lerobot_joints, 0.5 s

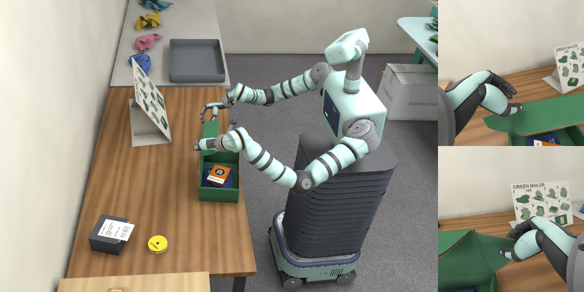R joints 53 28 -23 101 45 -95 122, 641 -102 200, 41 57 -71, 81 -59 0, 16, tips 13 25 105, 18 53 105, 3 54 106. L joints 67 38 -12 76 86 -88 68, 675 164 284, 5 -65 -76, -100 -5 -2, 20, tips 13 -23 104, 18 -55 105, 3 -55 105. Torso joints 226. Base. Camera 807 1341 1292, -12 -75 -65, -99 12 4
{"right_j1.pos": 53.5, "right_j2.pos": 28.0, "right_j3.pos": -23.4, "right_j4.pos": 100.8, "right_j5.pos": 45.2, "right_j6.pos": -94.6, "right_j7.pos": 122.4, "right_grip.pos": 20, "right_thumb_x.pos": 13.0, "right_thumb_y.pos": 25.0, "right_thumb_z.pos": 104.5, "right_index_x.pos": 18.0, "right_index_y.pos": 53.3, "right_index_z.pos": 105.1, "right_middle_x.pos": 3.2, "right_middle_y.pos": 53.9, "right_middle_z.pos": 105.7, "left_j1.pos": 66.8, "left_j2.pos": 37.9, "left_j3.pos": -12.0, "left_j4.pos": 76.1, "left_j5.pos": 86.3, "left_j6.pos": -87.7, "left_j7.pos": 67.7, "left_grip.pos": 24, "left_thumb_x.pos": 12.5, "left_thumb_y.pos": -23.1, "left_thumb_z.pos": 104.4, "left_index_x.pos": 17.6, "left_index_y.pos": -55.3, "left_index_z.pos": 105.2, "left_middle_x.pos": 3.4, "left_middle_y.pos": -55.3, "left_middle_z.pos": 105.0, "t1.pos": 225.9, "forward.pos": 0.0, "left.pos": 0.0, "turn_left.pos": 0.0}

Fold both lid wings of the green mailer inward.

{"right_j1.pos": 53.5, "right_j2.pos": 28.0, "right_j3.pos": -23.4, "right_j4.pos": 100.7, "right_j5.pos": 45.2, "right_j6.pos": -94.5, "right_j7.pos": 122.4, "right_grip.pos": 20, "right_thumb_x.pos": 13.5, "right_thumb_y.pos": 24.5, "right_thumb_z.pos": 104.5, "right_index_x.pos": 18.0, "right_index_y.pos": 53.4, "right_index_z.pos": 105.7, "right_middle_x.pos": 3.2, "right_middle_y.pos": 53.8, "right_middle_z.pos": 105.7, "left_j1.pos": 59.5, "left_j2.pos": 42.0, "left_j3.pos": -6.5, "left_j4.pos": 71.3, "left_j5.pos": 82.3, "left_j6.pos": -78.9, "left_j7.pos": 64.5, "left_grip.pos": 25, "left_thumb_x.pos": 13.0, "left_thumb_y.pos": -23.2, "left_thumb_z.pos": 103.8, "left_index_x.pos": 17.5, "left_index_y.pos": -55.5, "left_index_z.pos": 105.3, "left_middle_x.pos": 3.4, "left_middle_y.pos": -55.6, "left_middle_z.pos": 104.8, "t1.pos": 225.8, "forward.pos": 0.0, "left.pos": 0.0, "turn_left.pos": 0.0}
